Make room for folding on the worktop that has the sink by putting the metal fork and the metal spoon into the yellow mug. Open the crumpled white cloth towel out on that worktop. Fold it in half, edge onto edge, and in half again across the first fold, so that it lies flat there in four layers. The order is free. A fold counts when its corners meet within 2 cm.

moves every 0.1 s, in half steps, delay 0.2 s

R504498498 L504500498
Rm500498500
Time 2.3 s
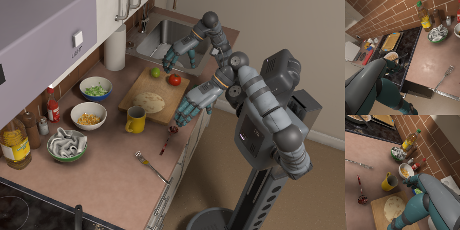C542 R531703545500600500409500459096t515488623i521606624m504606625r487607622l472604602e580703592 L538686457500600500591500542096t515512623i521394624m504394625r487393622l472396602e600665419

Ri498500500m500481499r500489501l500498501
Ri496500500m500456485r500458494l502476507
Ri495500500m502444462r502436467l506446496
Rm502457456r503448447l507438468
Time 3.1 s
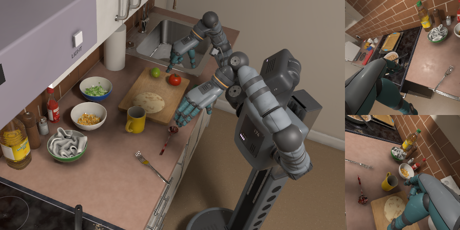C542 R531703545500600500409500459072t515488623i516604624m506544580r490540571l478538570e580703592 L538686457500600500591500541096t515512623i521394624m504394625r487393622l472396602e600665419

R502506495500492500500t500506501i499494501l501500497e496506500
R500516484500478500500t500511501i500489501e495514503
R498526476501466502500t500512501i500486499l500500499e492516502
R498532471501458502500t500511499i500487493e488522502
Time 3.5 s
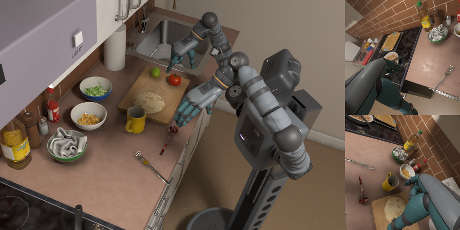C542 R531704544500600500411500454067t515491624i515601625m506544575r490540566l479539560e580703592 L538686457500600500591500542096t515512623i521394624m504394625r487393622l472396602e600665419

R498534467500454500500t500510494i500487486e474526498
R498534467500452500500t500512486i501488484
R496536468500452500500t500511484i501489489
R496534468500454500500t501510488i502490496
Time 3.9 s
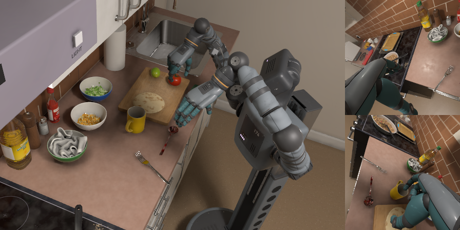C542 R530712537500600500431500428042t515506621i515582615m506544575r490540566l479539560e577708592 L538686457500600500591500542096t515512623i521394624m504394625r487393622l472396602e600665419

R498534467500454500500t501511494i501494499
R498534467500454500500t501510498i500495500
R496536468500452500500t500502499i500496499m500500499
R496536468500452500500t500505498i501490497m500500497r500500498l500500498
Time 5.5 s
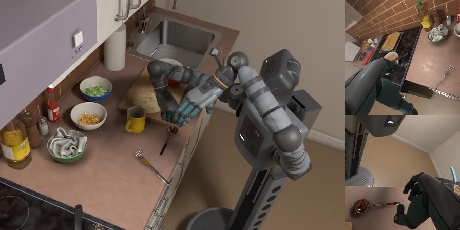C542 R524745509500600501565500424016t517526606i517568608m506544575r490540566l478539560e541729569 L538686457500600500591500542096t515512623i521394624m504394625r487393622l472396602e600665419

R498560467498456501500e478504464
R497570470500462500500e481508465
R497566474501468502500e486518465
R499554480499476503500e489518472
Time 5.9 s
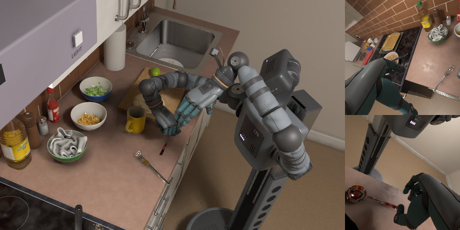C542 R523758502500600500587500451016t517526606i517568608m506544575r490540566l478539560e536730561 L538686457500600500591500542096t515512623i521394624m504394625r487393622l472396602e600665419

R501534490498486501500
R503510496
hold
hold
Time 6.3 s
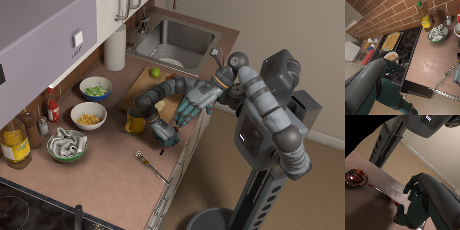C542 R523768498500600500594500465016t517526606i517568608m506544575r490540566l478539560e534733555 L538686457500600500591500542096t515512623i521394624m504394625r487393622l472396602e600665419

hold
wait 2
R504498498
hold
hold
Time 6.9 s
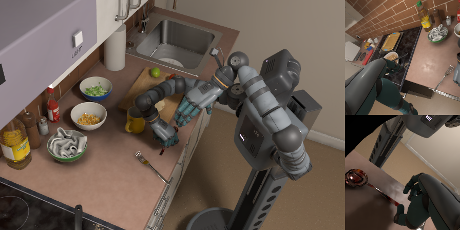C542 R523768498500600500594500465016t517526606i517568608m506544575r490540566l478539560e534733555 L538686457500600500591500541096t515512623i521394624m504394625r487393622l472396602e600665419

R504502500
R504514500
R504530500
R504538498
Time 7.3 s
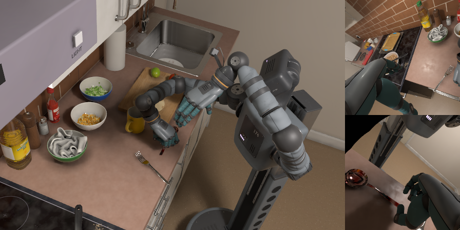C542 R523768498500600500594500465016t517526606i517568608m506544575r490540566l478539560e534733555 L538686457500600500591500542096t515512623i521394624m504394625r487393622l472396602e600665419

R502540499
R502532499
R504522500
R504510498
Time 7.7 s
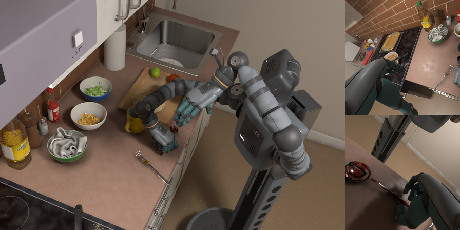C542 R523777498500600500594500465016t517526606i517568608m506544575r490540566l478539560e535736556 L538686457500600500591500542096t515512623i521394624m504394625r487393622l472396602e600665419

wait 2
Ri500501501
Rt500503500i500498501
Rt500505500i500496501
R503502501
Ri501495500
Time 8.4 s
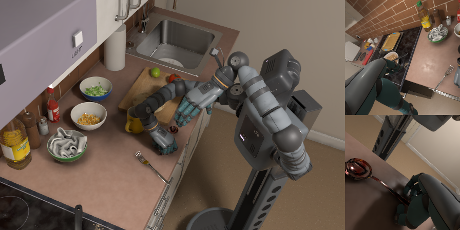C542 R523779498500600500594500465015t517526606i517568607m506544575r490540566l478539560e535737556 L538686457500600500591500542096t515512623i521394624m504394625r487393622l472396602e600665419

Ri501495500
Rt501501500
Rt500502500i500496501
Rt500503500i500496501
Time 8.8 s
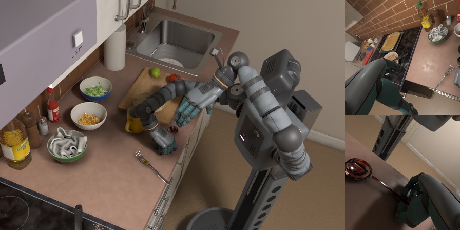C542 R523779498500600500594500465008t517531606i518563607m506544574r490540566l478539560e535737556 L538686457500600500591500542096t515512623i521394624m504394625r487393622l472396602e600665419

Rt500503500i500496501
Rt500503500i500495500
Rt500503500i500495500
Rt500503500i500495500
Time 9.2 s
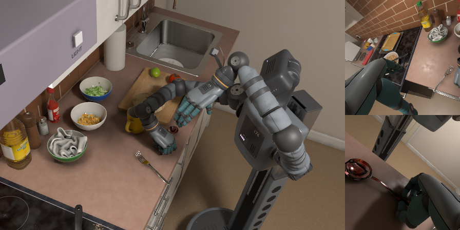C542 R523779498500600500594500465003t517533606i518559608m506544574r490540566l478539560e535737556 L538686457500600500591500542096t515512623i521394624m504394625r487393622l472396602e600665419

Rt500500499i500499499
Rt501502498i501497498m500500498r500500498l501500498
Rt501504497i501496497m500500497r500500497
Rt501504498m500500497l501501497
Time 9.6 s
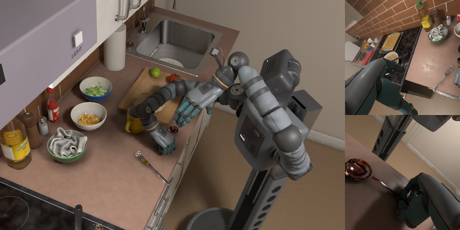C542 R523778498500600500594500465000t517535607i519556608m506544574r490540566l478539560e535737556 L538686457500600500591500542096t515512623i521394624m504394625r487393622l472396602e600665419

Ri500496499m500500497r500500497 L504498500
Ri500497500m500500497r500500497l501500497
Rm500500497l500500498
R502500499t500503499m500500497r500500497l500500498
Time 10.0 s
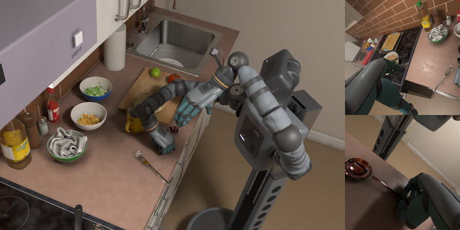C542 R523779498500600500594500465000t518535605i519556607m506544571r490540563l479540557e535737556 L538686457500600500591500542096t515512623i521394624m504394625r487393622l472396602e600665420

R503492501496500502500
R504482503493500504500
R504474503488502504500i501496498m500500499r500502499l500501499
R503470505483502507500
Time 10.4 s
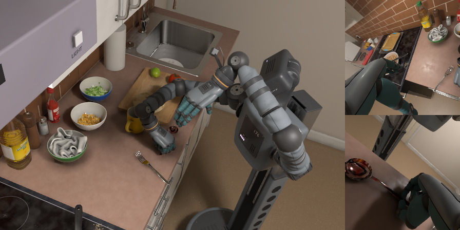C542 R523778498499600499594500465000t517535606i519555608m506544568r490540560l479540554e535737556 L538686457500600500591500542096t515512623i521394624m504394625r487393622l472396602e600665420

R503464510478504510500
R502460512474506511500
R503460514471508513500t500504498
R502462517469508514500
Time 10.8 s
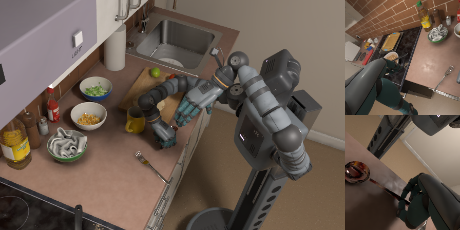C542 R522771499494599486593501463000t517535606i519554607m506544567r490542559l478541554e538735563 L538686457500600500591500541096t515512623i521394624m504394625r487393622l472396602e600665420

R504466520469508514500
R504470520469508514500
R507472521471510513500
R507474521472512515500
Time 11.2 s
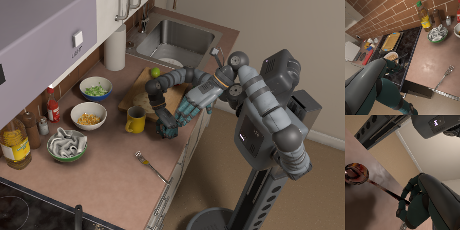C542 R522763503482592465590501457000t517535606i519554607m506544567r490542559l478541554e547730575 L538686457500600500591500541096t515512623i521394624m504394625r487393622l472396602e600665419

R508476523470512516500
R507476526472512515500
R505470527473512517500
R503462523475512516500
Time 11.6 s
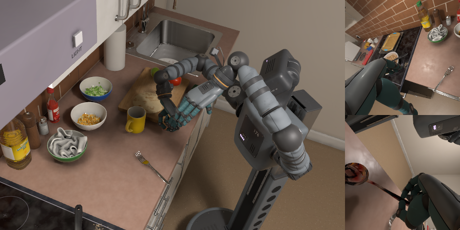C542 R522757507468579447586501449000t517535606i519554607m506544567r490542559l478541554e561720587 L538686457500600500591500542096t515512623i521394624m504394625r487393622l472396602e600665419

R495450516479510511500
R489438508485506506500
R484432504489504501500
R481430503489504501500
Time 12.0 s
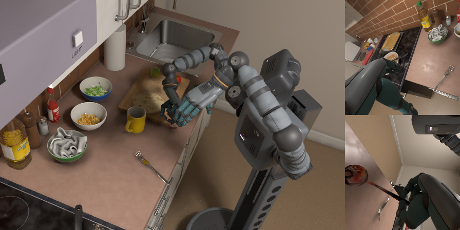C542 R522747512455564437581499441000t517535606i519554607m506544567r490542559l478541554e574709591 L538686457500600500591500542096t515512623i521394624m504394625r487393622l472396602e600665419

R475430504489504501500
R469432505489506501500
R461434507488506502500t502504498i500498500
R453436509488506502500
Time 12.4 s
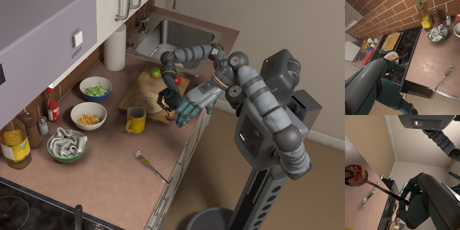C542 R516732513452558434579495439000t517535606i519554607m506544567r490542559l478541554e573710591 L538686457500600500591500542096t515512623i521394624m504394625r487393622l472396602e600665419

R444444510488506502500
R438454511488506502500
R430470513488504502500
R425486513489504501500
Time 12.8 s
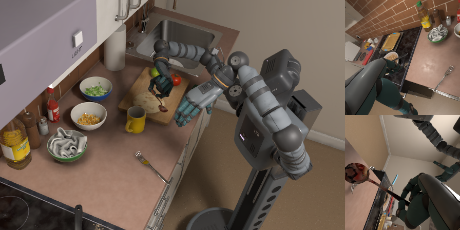C542 R505718515449550431576490436000t518535606i519554608m506544567r490542559l478541554e564717588 L538686457500600500591500541096t515512623i521394624m504394625r487393622l472396602e600665419

R422498515492506502500
R424504516492506502500e446508450
R439504513492504502500
R456502508
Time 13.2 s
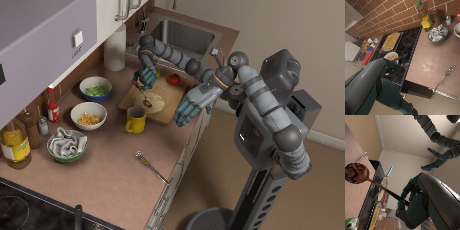C542 R488714518446544428574485435000t518535606i519554608m506544567r490542559l478541554e549725577 L538686457500600500591500542096t515512623i521394624m504394625r487393622l472396602e600665419

R479502502498502501500
R496500500
R504500500501502502500
hold
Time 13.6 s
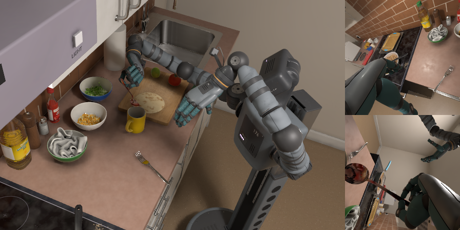C542 R477715520445541427573482435000t518535606i519554608m506544567r490542559l478541554e541724570 L538686457500600500591500541096t515512623i521394624m504394625r487393622l472396602e600665419

hold
hold
hold
hold
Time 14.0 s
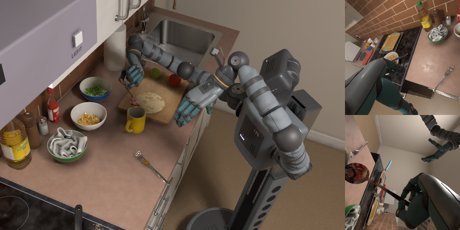C542 R477715520444541428573483434000t518535606i519554608m506544567r490542559l478541554e542724570 L538686457500600500591500542096t515512623i521394624m504394625r487393622l472396602e600665419

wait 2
R512514498
R516534496
R517546498
R515550499
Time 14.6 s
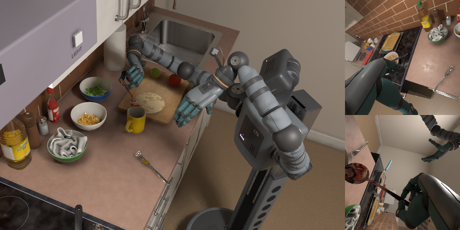C542 R477716520444541428573483434000t518535606i519554608m506544567r490542559l478541554e543725571 L538686457500600500591500542096t515512623i521394624m504394625r487393622l472396602e600665419

R512554498
R508554498
R507554501
R509550500
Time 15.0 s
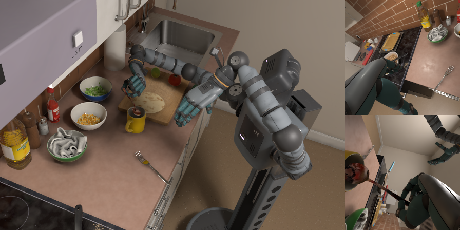C542 R480728520444541428573483434000t518535606i519554608m506544567r490542559l478541554e548729576 L538686457500600500591500541096t515512623i521394624m504394625r487393622l472396602e600665419

R509544500
R507536501
R507520501
hold
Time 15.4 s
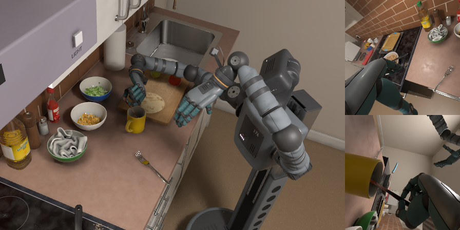C542 R480739520444540428573483434000t518535606i519554608m506544567r490542559l478541554e551732578 L538686457500600500591500542096t515512623i521394624m504394625r487393622l472396602e600665419

Re494512492
R504498498
hold
Rt500503499
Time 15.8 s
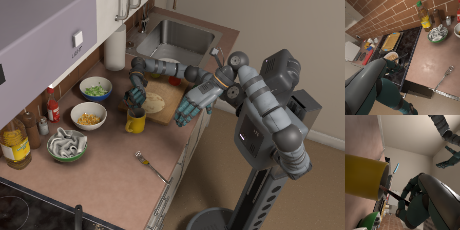C542 R481742521444540428573483434000t518535606i519554608m506544567r490542559l478541554e551734578 L538686457500600500591500542096t515512623i521394624m504394625r487393622l472396602e600665419

Rt500501500i500499500
Rt500499500i500501500
Rt500498500i500502500
Ri500503500
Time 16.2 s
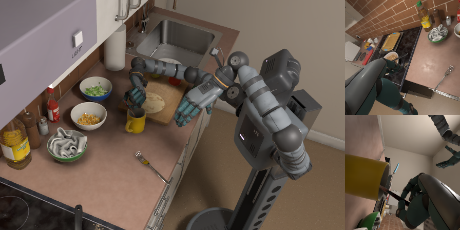C542 R481742520444541428573483434000t518535607i519554608m506544567r490542559l478541554e551734578 L538686457500600500591500542096t515512623i521394624m504394625r487393622l472396602e600665419

Rt500497501
Rt500495500i499507500m500500501r500500501l500500501
Rt499491501i498511500m500500504r500500502l500500502
Rm500500506r500501503
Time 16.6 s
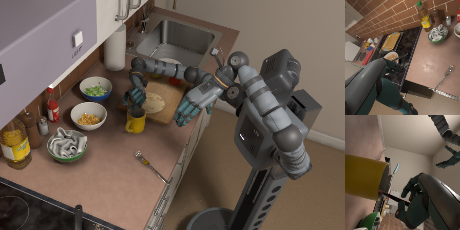C542 R481742520444541428573483434003t518533607i519557608m506544567r490542559l478541554e551734578 L538686457500600500591500542096t515512623i521394624m504394625r487393622l472396602e600665419

Rt499497500i499506500r500501503
Rt500500499m500500504r500500502l500500502
Rr499500502
hold
